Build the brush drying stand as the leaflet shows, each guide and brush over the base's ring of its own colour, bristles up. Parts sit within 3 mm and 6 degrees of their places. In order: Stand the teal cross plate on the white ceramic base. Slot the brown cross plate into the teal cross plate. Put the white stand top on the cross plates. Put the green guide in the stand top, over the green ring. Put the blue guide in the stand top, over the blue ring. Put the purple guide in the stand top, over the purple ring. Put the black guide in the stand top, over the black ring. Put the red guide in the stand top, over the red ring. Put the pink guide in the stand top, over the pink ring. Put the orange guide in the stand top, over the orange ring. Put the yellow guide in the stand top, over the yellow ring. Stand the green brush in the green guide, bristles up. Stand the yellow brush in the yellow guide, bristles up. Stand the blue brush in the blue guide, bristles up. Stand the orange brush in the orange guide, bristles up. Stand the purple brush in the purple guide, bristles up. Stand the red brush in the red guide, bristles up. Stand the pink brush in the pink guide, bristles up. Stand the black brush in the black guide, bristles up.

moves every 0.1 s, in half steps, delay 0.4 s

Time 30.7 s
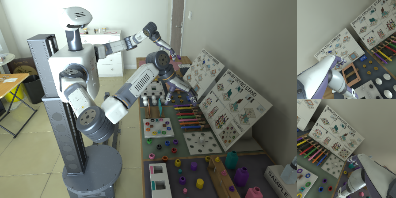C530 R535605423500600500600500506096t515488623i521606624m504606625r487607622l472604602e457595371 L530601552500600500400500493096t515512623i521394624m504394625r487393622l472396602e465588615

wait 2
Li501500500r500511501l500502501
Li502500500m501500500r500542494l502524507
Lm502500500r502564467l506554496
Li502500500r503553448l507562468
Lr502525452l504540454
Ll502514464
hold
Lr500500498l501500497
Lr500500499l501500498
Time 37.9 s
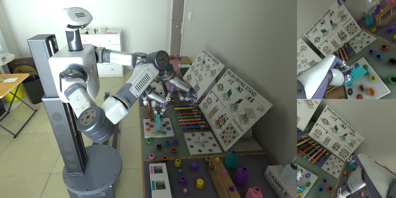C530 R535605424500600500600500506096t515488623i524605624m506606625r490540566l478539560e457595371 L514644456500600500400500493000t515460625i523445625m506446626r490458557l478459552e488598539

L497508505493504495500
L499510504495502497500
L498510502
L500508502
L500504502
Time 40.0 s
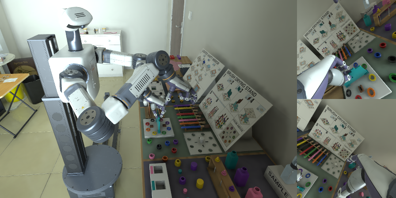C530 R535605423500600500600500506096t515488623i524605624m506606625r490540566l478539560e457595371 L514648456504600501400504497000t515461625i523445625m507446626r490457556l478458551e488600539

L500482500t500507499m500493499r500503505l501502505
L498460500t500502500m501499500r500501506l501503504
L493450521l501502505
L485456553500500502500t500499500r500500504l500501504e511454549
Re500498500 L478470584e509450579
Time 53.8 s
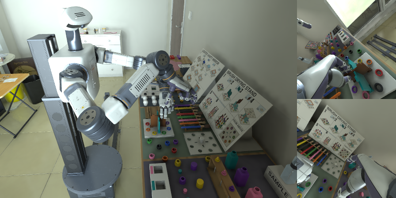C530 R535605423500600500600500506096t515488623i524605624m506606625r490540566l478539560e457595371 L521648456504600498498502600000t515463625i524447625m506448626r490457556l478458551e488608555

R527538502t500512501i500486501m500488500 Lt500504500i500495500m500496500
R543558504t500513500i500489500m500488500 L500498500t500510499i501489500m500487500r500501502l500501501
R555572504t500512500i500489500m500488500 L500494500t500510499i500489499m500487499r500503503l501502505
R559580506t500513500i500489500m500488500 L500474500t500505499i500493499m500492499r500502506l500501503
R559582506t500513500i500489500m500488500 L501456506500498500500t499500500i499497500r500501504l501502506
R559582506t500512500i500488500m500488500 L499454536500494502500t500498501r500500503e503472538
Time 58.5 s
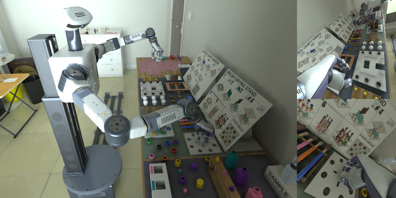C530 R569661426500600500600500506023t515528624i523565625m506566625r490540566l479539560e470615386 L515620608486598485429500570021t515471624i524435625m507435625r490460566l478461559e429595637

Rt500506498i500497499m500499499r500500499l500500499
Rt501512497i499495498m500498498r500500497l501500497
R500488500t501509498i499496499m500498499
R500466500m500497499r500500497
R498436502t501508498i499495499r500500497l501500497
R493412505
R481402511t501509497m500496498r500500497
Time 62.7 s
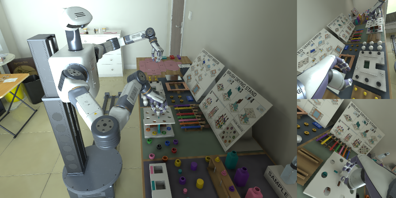C530 R514639457502600501600498505016t515531624i523562626m506562625r490542556l478542551e463609377 L515620608486598485429500570024t515473625i524432627m506437625r490460566l478461559e429595637

Lt500503499m501500495
Lm501500496
hold
R500502500t501505499i500497499m500498499 Lt500484502i500511502
Rt499500500i500499500m500499500 L500498500
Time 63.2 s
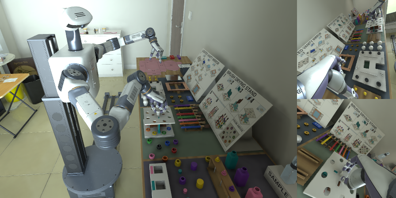C530 R514639457502600501600498505016t515531624i523562626m506562625r490542556l478542551e463609377 L515620608486598485429500570071t515511623i517395624m505456579r490460566l478461559e429595637

R500502498t500498500i500502500m500502500 Lt500485501i500513501
Rt500496500i500504500m500504500 L500498500t500491500i500511500
Rt500493500i500510500m500508500r500499502l500499501 Lt500491499i500511499
R500498500t500493500i500508500r501497503l501497503 Lt500489500i500511500
R498484498t500496500i500505500r500499506l500499504 Lt500489500i500512500
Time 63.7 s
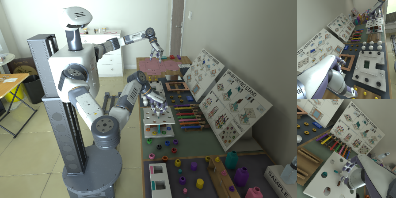C530 R514639457502600501600498505017t515530624i524562626m506563625r490542556l478542551e462609377 L515620608486598485429500570056t516501625i515403626m506456575r490460566l478461559e429595637

R495464493t500499500r500499504l501499503 Lt500490500i500513500
R488458469r500500503l501500506 Lt500491500i500512500
R473470435500500502500r500500502 Lt500491500i500512500
R463486408r500500502 Lt500490500i500505500
R457494397500498502500r500500502 Lt500496500i500505500
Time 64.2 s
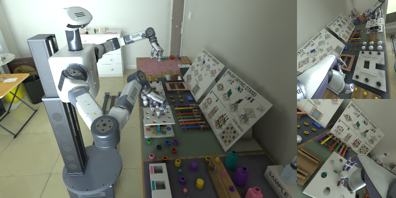C530 R514638456502600501600498505034t515522624i524571626m507571625r490540559l478539553e462609377 L515620608486598485429500570032t516485625i515420625m506456575r490460566l478461559e429595636

R460508405r500500502 Lt500495500i500503500
R467528422r500500502 Lt500497499i500505499m500500499
R478550449r500500502 Lt500499500i500501500
R490568475498500502500 Lt500499500
R497580492 Li500499500
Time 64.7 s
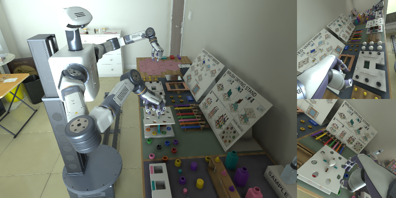C530 R506632439501600501600499505034t515523624i524571626m507571625r490540564l479539559e443599364 L515620608486598485429500570012t516472625i515434625m506456575r490460566l478461559e429595636

R500582500 Lm500500501
R500572500500498500500
R500558500
R500536500 Lt499500500
R500516502
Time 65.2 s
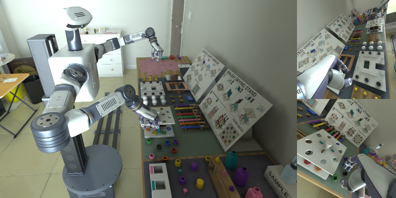C530 R501645427500600500600500506034t515523624i524571626m506571625r490540566l479539559e426593359 L515620608486598485429500570009t516470625i515436625m506456574r490460566l478461559e429595637

hold
hold
hold
R500514498
R500528498t500505500i500494500m500495500
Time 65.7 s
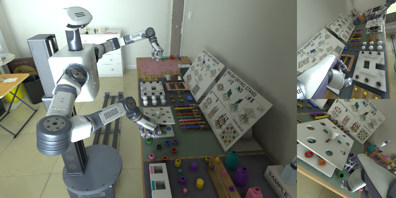C530 R501658427500600500600500507034t515523624i524571626m506571625r490540566l479539559e427596359 L515620608486598485429500570008t515470625i516437625m506456575r490460566l478461559e429595636

R500530498
R500524500t500505500i500494500m500495500
R500514500t500505500i500494500m500495500
R500508500t500504500i500494500m500495500
Rt500499500i500496500m500495500
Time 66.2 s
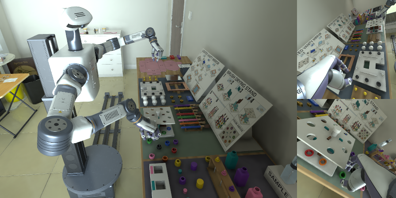C530 R501662427500600500600500507029t515525624i524569626m506569625r490540566l479539559e428596359 L515620608486598485429500570008t515470625i516437625m506456575r490460566l478461559e429595636

Rt500503499i499497499m500499499
Rt501508498i499497499m500499499r500501498l500500499
Rt501510498i499497499r500500497l500500497
Rm500498499
R500488500500502500500i499496498m500497499r500500497
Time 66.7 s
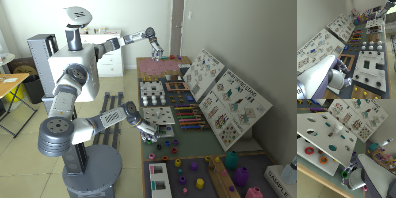C530 R501664427500600500600500507020t515527625i524562626m506563626r490540566l479539559e428598360 L515620608486598485429500570008t515470625i516437625m506456575r490460566l478461559e429595636

R500466500500504500500i499495498r500500497l501501498
R502438500500508500500l501501498
R500414500500514500500r500500497l500501498
R505402505500518500500
R514402510500520500500r500501498l500500498
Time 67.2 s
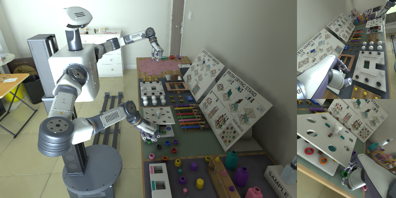C530 R501663427500600500600500506019t515529624i524563626m507564625r490540562l479540556e428597360 L515620608486598485429500570008t515470625i516437625m506456575r490460566l478461559e429595636

R534422525500522502500
R559454544498522502500e615550540
R575484558498522502500r500501499l500501499e632554560
R579500559498520500500e619544566
R561512548500516498500 L500500502500498500500
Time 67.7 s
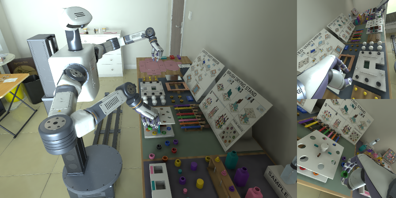C530 R503640428501600500600499491019t515529624i524562625m507563625r490541559l479541553e431596360 L515620608486598485429500570008t515470625i516437625m506456575r490460566l478461559e429595636

R535522529500512498500
R516520512500508500500
R505512503500504500500
R502504500
hold
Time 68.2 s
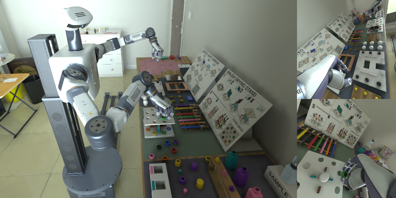C530 R520638442500600500597500475019t515529624i524562625m507563625r490542558l478541552e458607374 L516620608486598485428500570008t515470625i516437625m506456575r490460566l478461559e429595636

hold
R500504498
R500508498
R500512498
R498510500
R498508500
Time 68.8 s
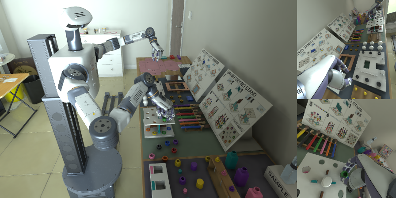C530 R521640442500600500596500472019t515529624i524562625m507563625r490542558l478541552e461609376 L515620608486598485428500569008t515470625i516437625m506456575r490460566l478461559e429595637

hold
hold
hold
Rt500504499i500498500m500499500
R500502500t500499500i500499500m500499500
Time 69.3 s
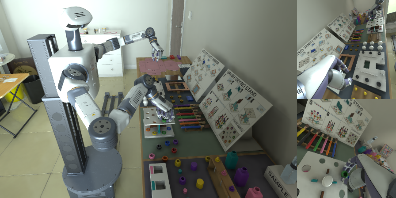C530 R521642442500600500596500472019t515529624i524562625m507563625r490542558l478541552e460610376 L515620608486598485428500569008t515470625i516437625m506456575r490460566l478461559e429595637

Rt500498500i500502500m500502500
Rt500496500i500504500m500504500
R500498500t500494500i500509500m500508500r500500502l500500502
R502494500t500496500m500506500r500499504l500498504
R501480494500506500500i500504500l500499503
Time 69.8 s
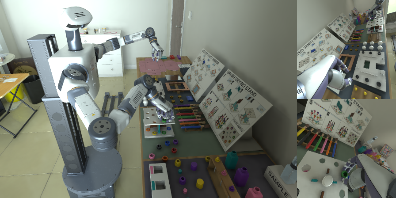C530 R521643442500600500596500472021t515528625i524563626m507564625r490542558l478541552e460610376 L515620608486598485428500569008t515470625i516437625m506456575r490460566l478461559e429595637

R502472484500514500500l501498503
R506488461500524500500r500500502l501499503
R511510438500534500500
R512534428500538500500r500500502 L500500498
R510548430500538500500r500500502l500500502
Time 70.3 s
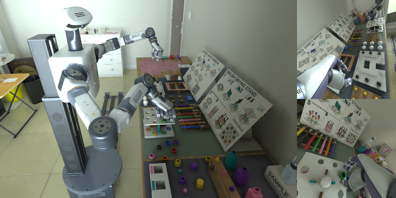C530 R521640441500600500595500469033t515523624i524571626m507571625r490541561l478540556e461609376 L515620608486598485428500569008t515470625i516437625m506456575r490460566l478461559e429595637

R507562449500538500500
R504566471500536500500r500500502
R503560490498528500500
R502544498498518498500
R500522500500508498500
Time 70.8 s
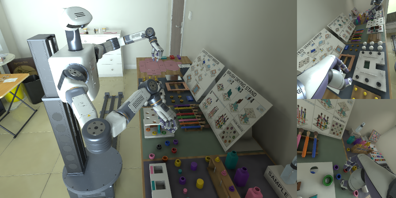C530 R524646425500600500581500442033t515523624i524571626m507571625r491541564l479539559e456609373 L515620608486598485428500570008t515470625i516437625m506456575r490460566l478461559e429595637

R498508500
hold
hold
hold
R502514500
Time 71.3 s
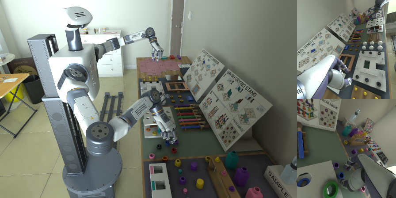C530 R524658423500600500569500428033t515523624i524571626m507571625r491541566l479539560e457614374 L515620608486598485428500569008t515470625i516437625m506456575r490460566l478461559e429595637

R502526498t500505500i500493500m500495500
R502530498
R500524500t500505500i500493500m500495500
R500516502t500505500i500493500m500495500
R500508500t500505500i500493500m500495500
Rt500499500i500497499m500495500
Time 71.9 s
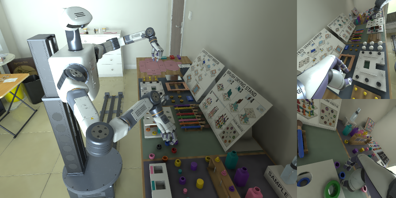C530 R524661423500600500569500428032t515523624i524570626m507570625r491541566l479539560e456615375 L515620608486598485428500569008t515470625i516437625m506456575r490460566l478461559e429595637

Rt501504499i499497499m500499500
Rt501509497i499496498m499498498r499500497l500500498
Ri499497499m500499499l501500497
Rt501510498i499495499m500497499
R500486500r500500497l501501497
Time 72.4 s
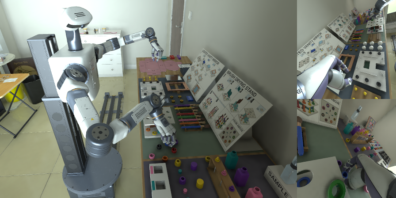C530 R525664423501600500569500428020t515527625i524561626m507563626r491541566l479539560e456616375 L515620608486598485428500569008t515470625i516437625m506456575r490460566l478461559e429595637

R500460500500498500500
R500430502500492500500t501508498r500500497l500500498
R500404502500486500500r500501497l500500498
R501390510500482500500
R506388525500478502500
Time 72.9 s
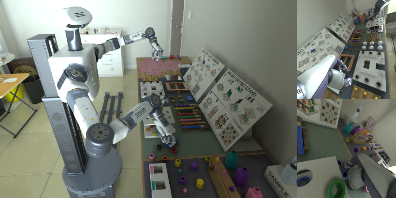C530 R524663423500600500569500428019t515529624i524561626m507564625r490540562l479539557e456616375 L515620608486598485428500569008t515470625i516437625m506456575r490460566l478461559e429595637

R510412553500474502500r500501498l500501498
R516450583500476500500e558478538
R518490598500478500500e563474545
R518516596500480500500e557486548 Le500492500
R513532577500484500500
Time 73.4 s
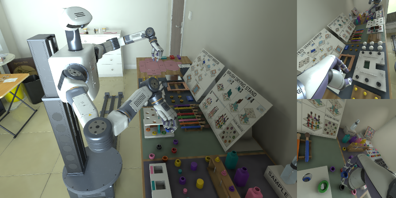C530 R525640425500600500578500438019t515529624i524561626m507564626r490541559l479540554e458608374 L515619608486598485428500569008t515470625i516437625m506456575r490460566l478461559e429595637

R507536549500490500500
R504528526
R501514510
R500504502
hold
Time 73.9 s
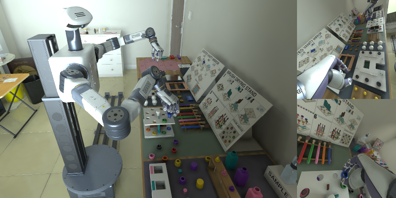C530 R529636447500600500589500454019t515529624i524561626m507564626r490542557l478541552e472604385 L515620608486598485428500569008t515470625i516437625m506456575r490460566l478461559e429594637

hold
R500504500500498500500
R500508500
R500510500
R500510500
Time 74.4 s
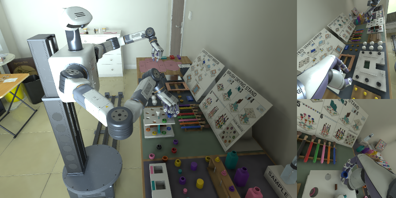C530 R529640451500600500589500455019t515529624i524561626m507564626r490542557l478541552e474606387 L515620608486598485428500569008t515470625i516437625m506456575r490460566l478461559e429594637

R500508500
hold
hold
hold
R500500500t501504499i500497499m500498499
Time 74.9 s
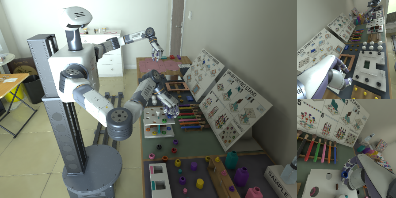C530 R529642451500600500590500456019t515529624i524561626m507564626r490542557l478541552e474607386 L515620608486598485428500569008t515470625i516437625m506456575r490460566l478461559e429594637

R500502500t501500500i500499500m500499500
Rt500498500i500502500m500502500
Rt500496500i500505500m500505500
R500498500t500493500i500512499m500508500r500500502l500500502
R500494498t500495500i500510499m500506500
R501478492t500498500i499506500m500503500r500499506l501499505
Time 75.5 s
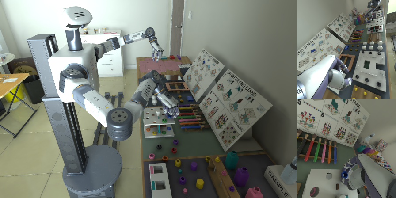C530 R529643451500600500590500456020t515527625i524561626m507564626r490542557l478541552e473607386 L515620608486598485428500569008t515470625i516437625m506456575r490460566l478461559e429594637

R505466479i499500500r500500504l500499503
R511468452t500501500i500499500r500500504l500500503
R517482423r500500502l500500502
R519504410r500500502
R520526412
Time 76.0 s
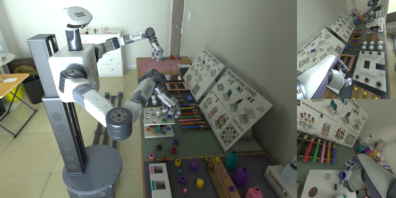C530 R529640450500600500590500456035t515522624i524572626m507571626r490541561l478540556e473606386 L515620608486598485428500569008t515470625i516437625m506456575r490460566l478461559e429594637

R515546435r500499502l500500501
R510562458
R505570477
R504568485l501499501
R501556494
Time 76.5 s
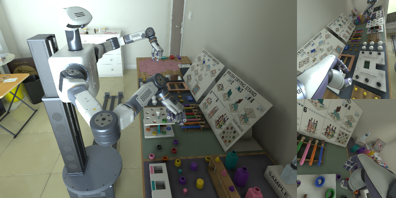C530 R534640430500600500590500456034t515523624i524571625m507571626r490541564l478540558e463603376 L515619608486598485428500569008t515470625i516437625m506456575r490460566l478461559e429594637

R500542498
R500522500
hold
hold
hold
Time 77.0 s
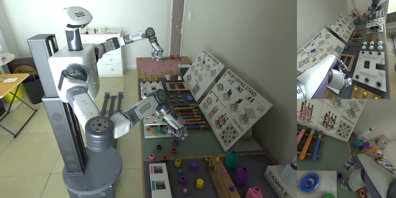C530 R535656425500600500590500456034t515523624i524571625m507571626r490540566l479539560e458607373 L515620608486598485428500569008t515470625i516437625m506456575r490460566l478461559e429594637

R500514500502500500500
R502526500t500505500i500495500m500494500
R500532500
R500526500t500505500i500495500m500494500
R500516500t500505500i500494500m500494500
Rt500504500i500495500m500494500
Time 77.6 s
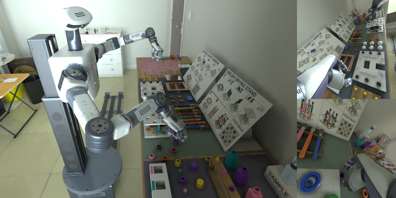C530 R535660425500600500590500456034t515523624i524571625m507571626r490540566l479539560e457608373 L515620608486598485428500569008t515470625i516437625m506456575r490460566l478461559e429594637

Rt500499500i500494500m500497500
R500502500t500503499i499499499m499498499
Rt501508498i499498499m499497498r500500498l500500498
Rt501511497r500500497
Rt501508498l501500497
